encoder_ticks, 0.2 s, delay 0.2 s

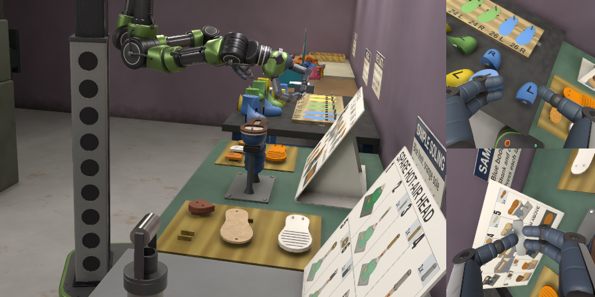R joints 41 -11 114 53 -37 104, 501 -498 1051, 59 -39 -71, -80 -15 -58, 6, tips 0 -12 129, 12 11 131, -12 11 130. L joints 12 -18 117 56 -69 61, 501 201 1001, 71 -3 -71, 7 -99 12, 49, tips 0 33 130, 12 -32 131, -12 -32 131. Torso joints 760. Base. Camera 33 -1941 1305, 16 95 -27, 99 -16 5
2515,1922,3349,2652,1629,3232,6,0,-12,129,12,11,131,-12,11,130,2189,1841,3383,2681,1259,2741,49,0,33,130,12,-32,131,-12,-32,131,760,0,0,2048

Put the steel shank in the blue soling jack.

2514,1926,3376,2621,1611,3271,0,0,-9,127,12,9,129,-12,9,129,2166,1836,3403,2679,1245,2751,49,0,33,130,12,-32,132,-12,-32,132,760,0,0,2048
